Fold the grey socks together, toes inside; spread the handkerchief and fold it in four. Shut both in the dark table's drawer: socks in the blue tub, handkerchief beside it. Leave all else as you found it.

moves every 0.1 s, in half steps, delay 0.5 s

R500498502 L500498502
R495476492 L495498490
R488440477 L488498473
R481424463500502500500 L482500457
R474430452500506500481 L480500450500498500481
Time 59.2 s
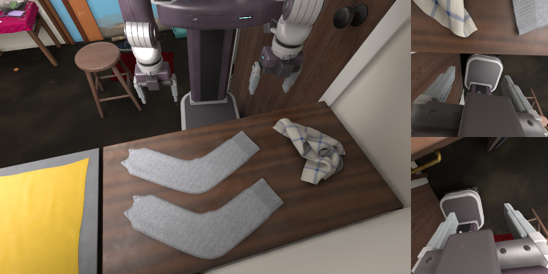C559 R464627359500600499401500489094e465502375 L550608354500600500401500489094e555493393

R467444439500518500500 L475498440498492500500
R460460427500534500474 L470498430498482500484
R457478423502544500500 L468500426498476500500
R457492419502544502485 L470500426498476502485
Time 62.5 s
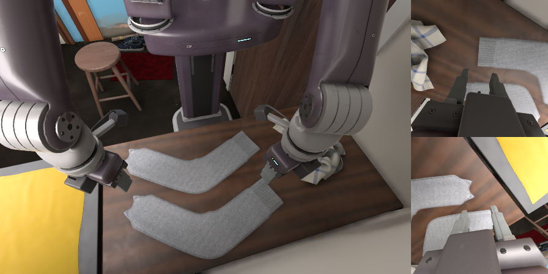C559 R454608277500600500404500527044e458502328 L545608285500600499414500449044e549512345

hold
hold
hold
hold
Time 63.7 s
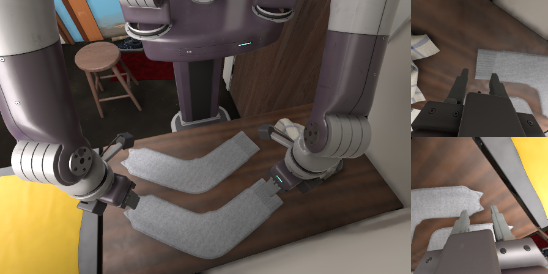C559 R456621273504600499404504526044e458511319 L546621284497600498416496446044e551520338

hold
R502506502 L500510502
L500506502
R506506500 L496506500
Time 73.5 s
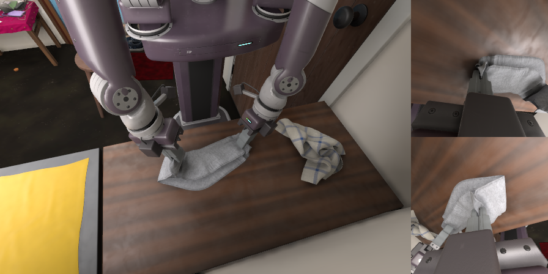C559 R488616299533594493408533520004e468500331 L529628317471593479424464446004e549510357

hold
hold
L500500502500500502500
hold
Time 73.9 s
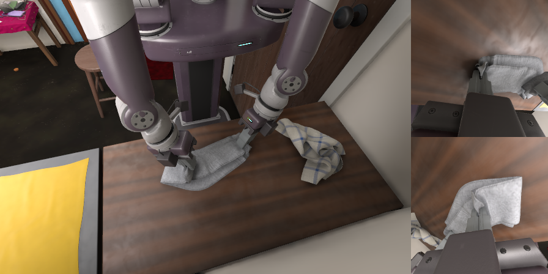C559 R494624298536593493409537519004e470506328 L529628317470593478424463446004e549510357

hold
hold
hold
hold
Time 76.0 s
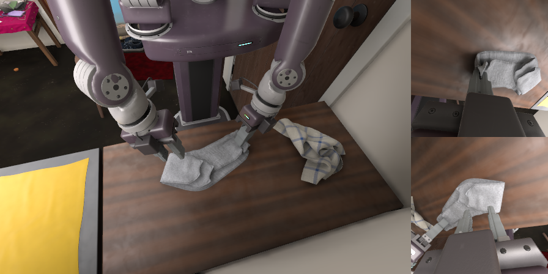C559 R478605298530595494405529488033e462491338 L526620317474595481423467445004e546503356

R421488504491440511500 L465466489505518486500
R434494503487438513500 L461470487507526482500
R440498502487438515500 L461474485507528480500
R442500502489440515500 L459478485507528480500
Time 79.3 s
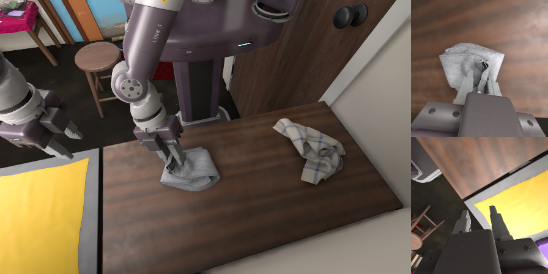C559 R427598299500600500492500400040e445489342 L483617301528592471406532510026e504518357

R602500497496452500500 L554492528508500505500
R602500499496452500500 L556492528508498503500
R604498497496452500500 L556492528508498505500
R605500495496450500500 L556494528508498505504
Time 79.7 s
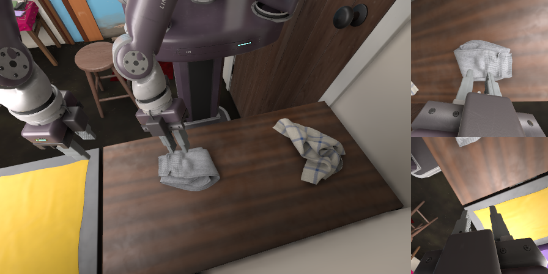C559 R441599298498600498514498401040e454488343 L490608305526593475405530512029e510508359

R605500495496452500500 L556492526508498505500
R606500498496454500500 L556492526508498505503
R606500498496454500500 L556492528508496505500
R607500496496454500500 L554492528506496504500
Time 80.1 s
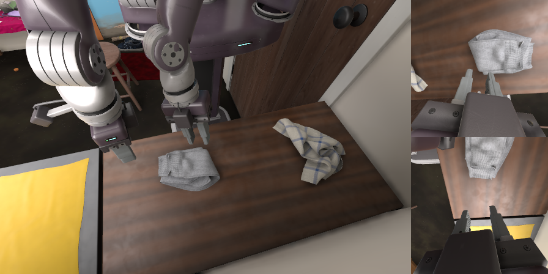C559 R464599297498600495548497413040e466487343 L502606311523595480404526513029e518500360

R604500497496456500500 L554492528506496506500
R604500497494458498500 L556494528508494507503
R607500496494458498500 L556494528506494504500
R607500496496460500500 L554492526506492504500
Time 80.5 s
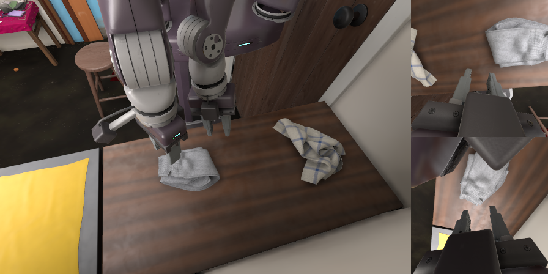C559 R487600296499600492576496436040e477489343 L514605316519597486403521513033e526494361

R606500498496462500500 L554492526506492506500
R606500498494464498500 L554492526506492506500
R607500496494464498500 L554492528506490506500
R605500495496466498500 L554492528504490506504
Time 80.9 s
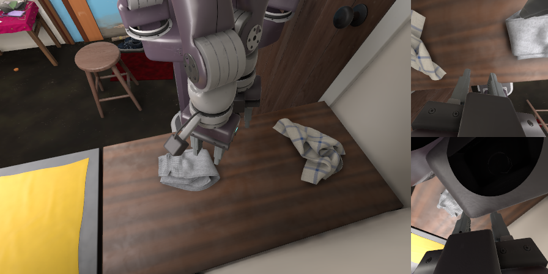C559 R510600295501599488593495464040e488492343 L527604322514599491402515511036e535490363

R607500496496468498500 L554494526504490506500
R607502496494468500500 L552494524503490508505
R607506496494468500500 L548500523501490508500
R598516497494470498500 L544512523502490506500
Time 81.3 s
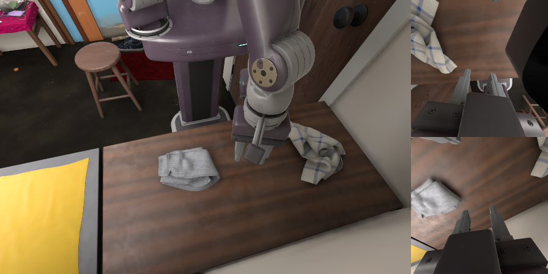C559 R534600294504599486600495492040e500498342 L539603328510599496401510505036e543486365

R576546497498478500500 L537540519502492504500
R548568497502488502500 L527560514502492502500
R522548498 L516542507
R506516500 L504512504
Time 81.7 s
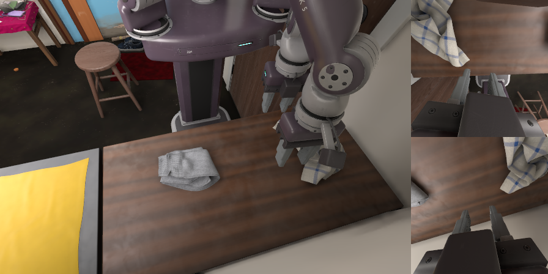C559 R557601293507599484598496517040e512508341 L551602333503600498400503498041e552484368

hold
hold
R498498500500500500500
L498500500500498500500
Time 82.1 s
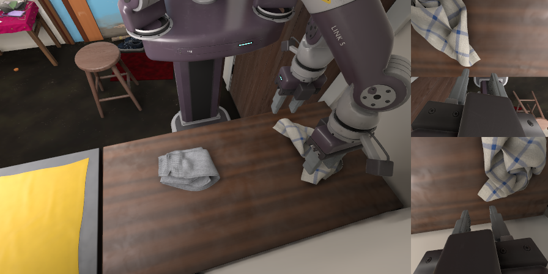C559 R572612292507599485595498531040e520522339 L559611336499600500400499491041e557489361

R498518498502496500500 L498518500500500498500
R500554494504488500500 L500554500501502492500
R501568492506486502500 L498568500501502492500
R500554496 L496554500
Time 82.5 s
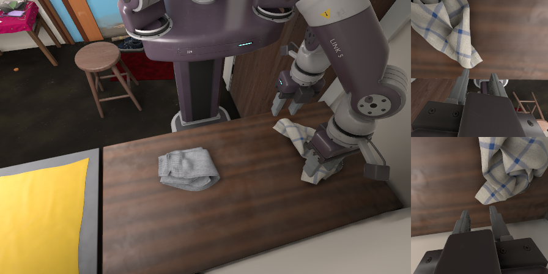C559 R572612292508599485595497531040e520523339 L559612337500600500400500491041e557489361

R500540500502498502500 L496540502
R498536504502500502500 L498536504
R502528504502500502500 L502526502
R508512503 L508512503
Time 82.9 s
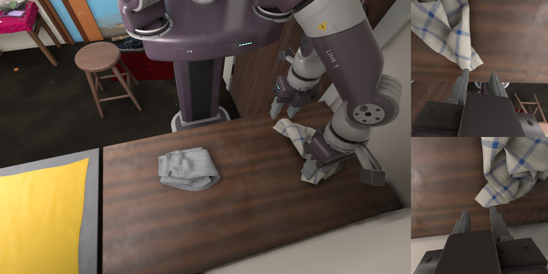C559 R572620291507599488593497536040e522531336 L559620337503600501400503492041e556497353

R510508507500500500488 L512504501500500500486
R512508507 L514502501
R510508507500500502482 L516502501500500500483
R510508507 L514502501
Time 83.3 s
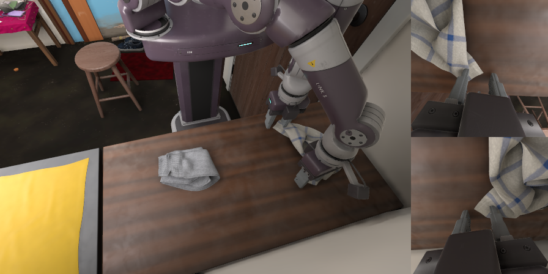C559 R573629291506599490593498537040e523539335 L559629336504600500400504492041e556504350

R508508507500500502493 L510502501500500500493
R506508506500500502493 L508502501500500498493
R502508504500500500495 L504502502500500500495
L502504502
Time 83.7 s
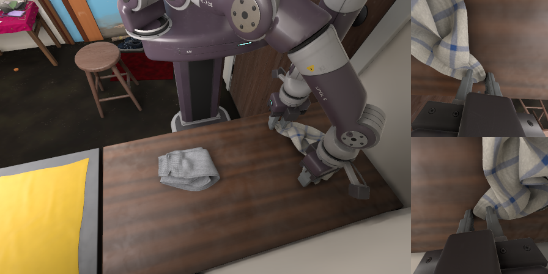C559 R575629292506599491593498538015e524541336 L561630337504600500400504492016e559505350

hold
hold
hold
hold
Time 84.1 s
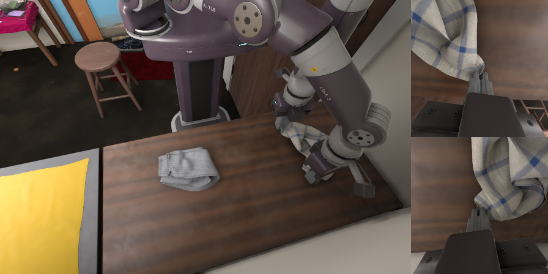C559 R577629292506599491593498538002e525543336 L564630337504600500400504492005e560505350

R481470515502526498500 L504464506502508500500
R462430525504552496500 L505426510502518502500
R456404529504562496500 L503410516500522502500
R454404531506562496500 L499408520500520502500
R454408531508560497500 L499408518502520504500
R452412531508562497500 L501412516502522504500
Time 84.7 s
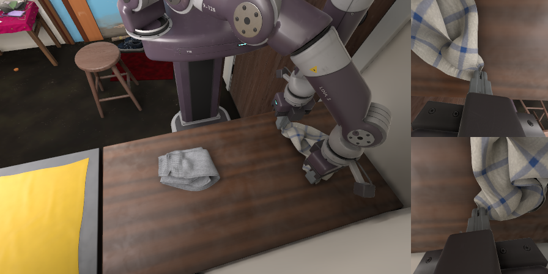C559 R577629293506599491594497535002e524538337 L564629337504600500400504493002e560502351

R447414534506562496500 L501414516500522502500e492452590
R443416538506560496500 L501418518498520500500
R437420542504560496500 L500424522496520500500
R433424543504560496500 L503428520496522500500
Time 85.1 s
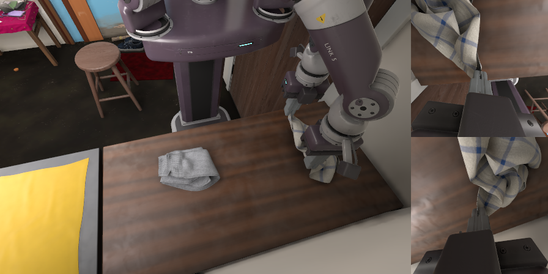C559 R568610299507599492599492490002e517515341 L565610340502600499400502508002e560485365

R428428547504560496500 L503430520496522498500
R428430547504560494500 L502432522496520498500
R428430547504562494500 L500434524494520498500
R428432549504562496500 L500440526494520498500
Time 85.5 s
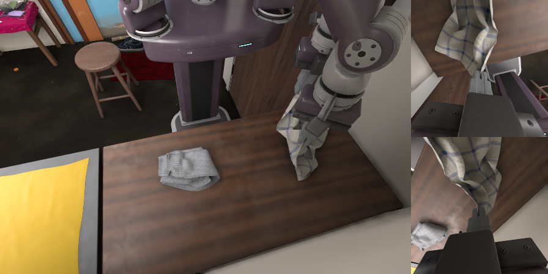C559 R557592306508599493584490447002e505497350 L566592344500600498403501524002e558476385

R428438557504562496500 L502446528496522496500
R427450563504560494500 L500454530496522496500
R429464569508560497500 L500464530496520498500
R428476577510560501500e434476557 L500474530498520498500
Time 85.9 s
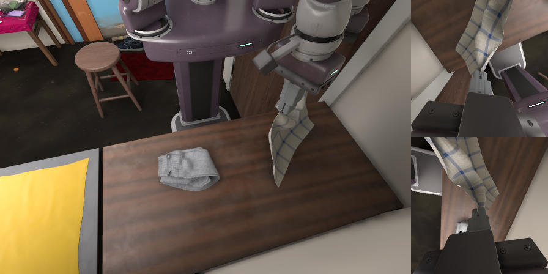C559 R542577316510599492551488415002e490483362 L567577348501600493408503538002e555472403

R430488583512558503500e440476554 L498484530500520496500e489504539
R436496580510552503500e442484548 L498492530500516496500
R460502549508532503500 L499496518500510498500
R485500519 L500496506
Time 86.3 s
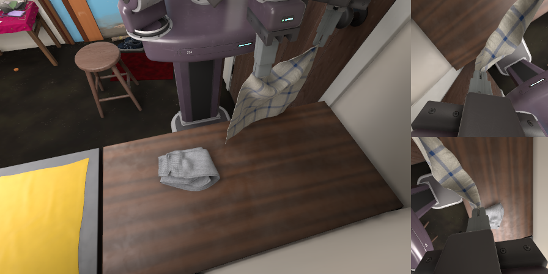C559 R526565329511599490508489401002e473475376 L567566354502599489415508552002e552472418

hold
R500500498500502500500
hold
hold
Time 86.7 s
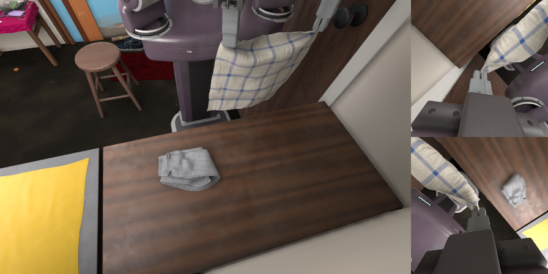C559 R513563345507599493468496405002e461472386 L567563361503599488423510563002e549473426

hold
hold
R500498498 L500500498
L498502496
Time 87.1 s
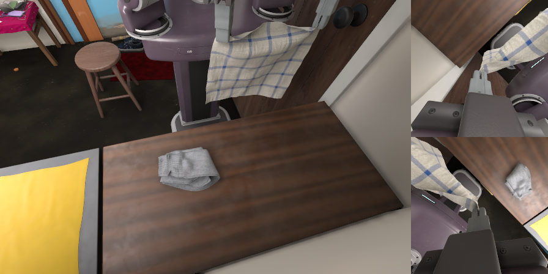C559 R512563346507600494466497406002e461472386 L567563361503599488423510563002e549473426

R498500498
hold
L500498500
hold
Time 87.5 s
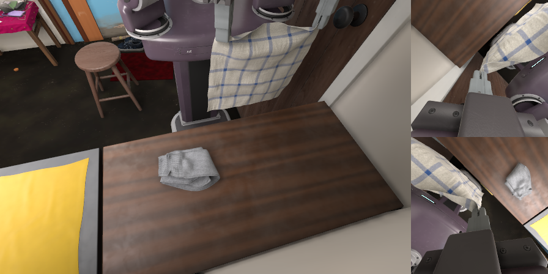C559 R512563346507600494466497406002e461472387 L567563361503599488423510563002e549473426

hold
hold
hold
hold
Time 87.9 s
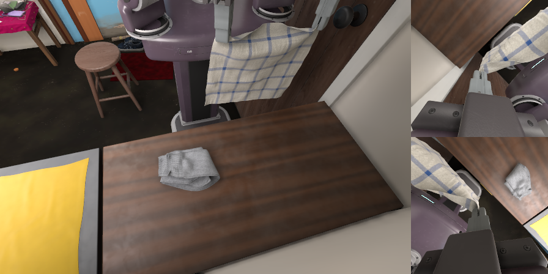C559 R512563346507600494466497406002e461472387 L567563360503599488423510563002e550473425

hold
hold
hold
hold
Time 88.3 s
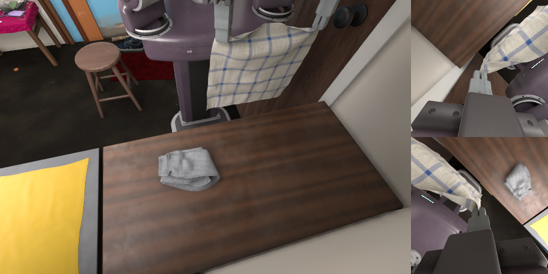C559 R512563346507600494466497406002e461472387 L567563360503599488423510563002e550473425

R498546504506500506500 L504544506510500503500
R498592504509500511500 L508588507518500505500
R504598478507500509500 L515596481516500503500e532502382
R512584451506500504500e580518423 L519582453510500503500e537514374
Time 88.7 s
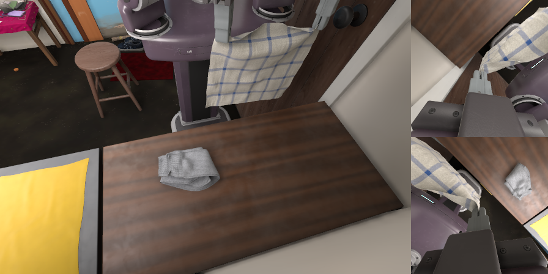C559 R512563346507600494466497406002e461472387 L567563360503599488423510563002e550473425

R517566429502500502500e574522417 L521566429e537522378
R522556413e562532418 L524554413e534528384
R525552408e552542419 L525550408e530538394
R525552406e546546419 L525550408e527544400
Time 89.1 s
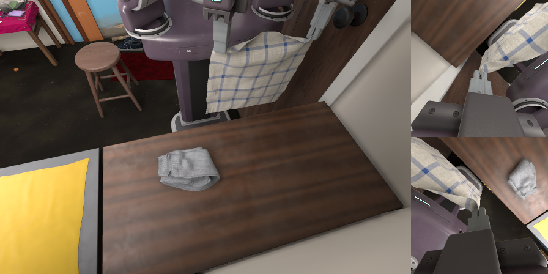C559 R512576346501600498466499406002e472474377 L568575361501600497423502564002e554472407

R524552410e540550423 L524550410e525550408
R524552410e535556426 L524552410e524556412
R522552413e529560432 L522552413e522558419
R520550417e515532465 L520550417e519562429
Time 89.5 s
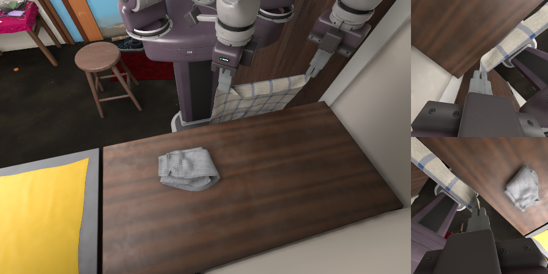C559 R516590329500600501466501406002e487481359 L573590344499600501423499564002e562479381

R522550419 L522550419
R522552419 L522550419
R520554423 L520550423
R519552431 L517550429
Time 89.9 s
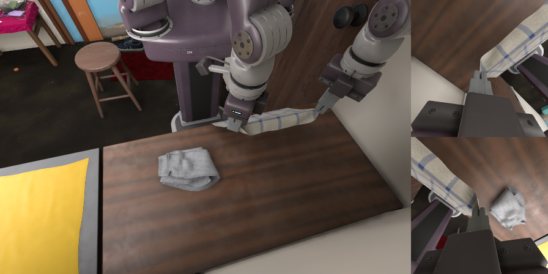C559 R522602309499600501466500406002e495493342 L579601324499600501423499564002e568490362

R514546443 L514546443
R511542455 L511540455
R511540461 L511538461
R509538465 L509536465
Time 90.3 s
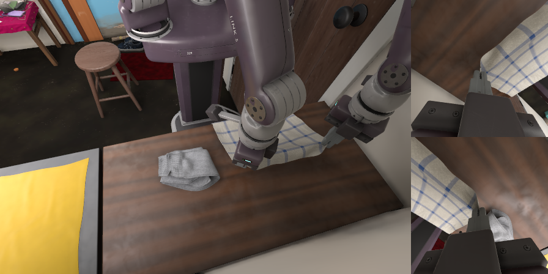C559 R526613291499600501466500406002e500508330 L583613306499600501423499564002e572505348

R504524478 L506522478
R500506494
hold
hold
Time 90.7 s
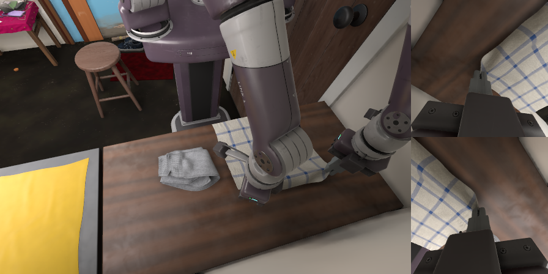C559 R530624279499600500466500406002e502522323 L587623294499600500423500564002e574518340

hold
hold
R500498500500500500522 L500498500500500500522
R500494502 L498496500
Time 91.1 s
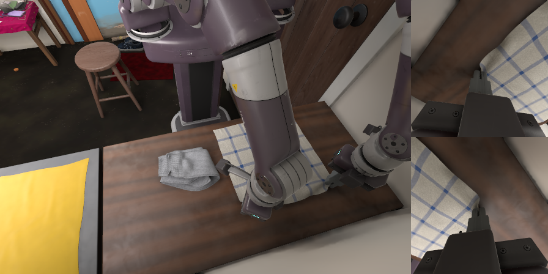C559 R531628275500600500466500406002e503526321 L588627290500600500423500564002e574522339

R498488502 L498490502
R498480502500498500503 L498478502500502500503
R504456500498488498500 L496456498500512500500
R510438499498476498507 L492436493500526500507
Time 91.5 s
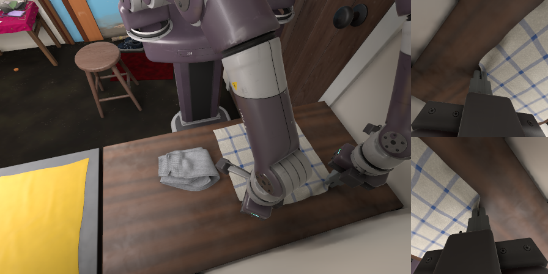C559 R531628275500600500466500406002e503526321 L588627290500600499423500564003e574522339

R516442497496456498500 L487442491500542498500
R520458495492440497506 L485458487498556498506
R521466493490434497500 L485464485498562500500
R521468493492438497500 L485466487498560500500
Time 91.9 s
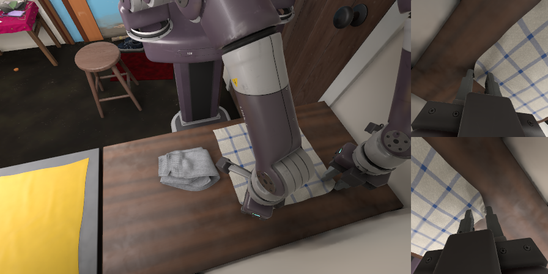C559 R531625275500600499468499405027e502523322 L588624290500600500424500565027e574519340

R512480497496462500500 L489480491498536500500
R504492500498488500500 L494492498500512500500
hold
hold
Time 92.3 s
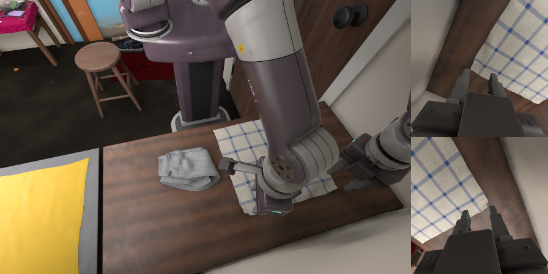C559 R535613273503600495505495400040e502517325 L585613287500600499452501588040e571514342

hold
hold
L498498504
R496496504
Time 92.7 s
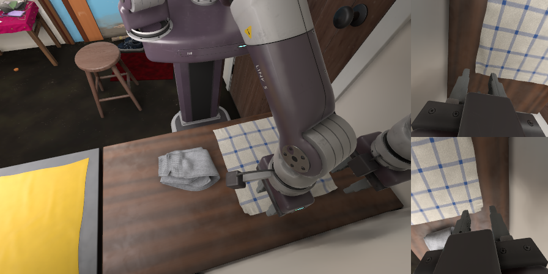C559 R537610273504600493528492404040e502516326 L583609285500600498473502596040e570513342

hold
R498498502
hold
hold
R500538498502502502500 L502538498502500500500
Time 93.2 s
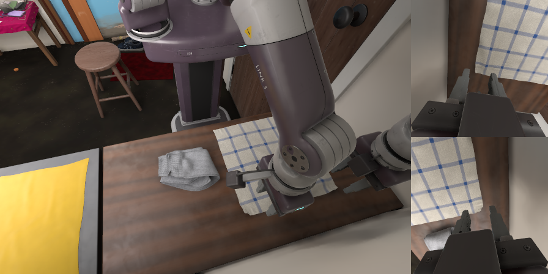C559 R537610273504600493527492404040e502515326 L583609286500600498473502596040e570513342

R500576494506502502500 L506576494504502500500
R498578494508500505500 L507578492504502500500
R498560498508500505500 L502560496
R498546502506502502500 L500546502
